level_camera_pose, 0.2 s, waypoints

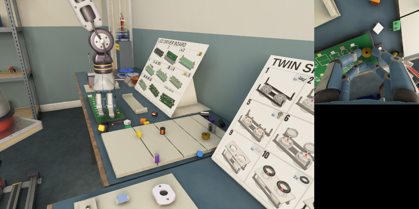R -178 303 686, 1 100 -1, 8 -1 -100, 20, tips 18 -18 146, 18 18 147, -18 6 142, -18 -7 143. Base. Camera 339, 0 37 93, 100 0 0
R455576421501600499508499400020t500500500i500500500m500500500r500500500 B500500500

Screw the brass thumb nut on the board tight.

R456576424501600500457500410006t500510496i500483494m500497498r500503498
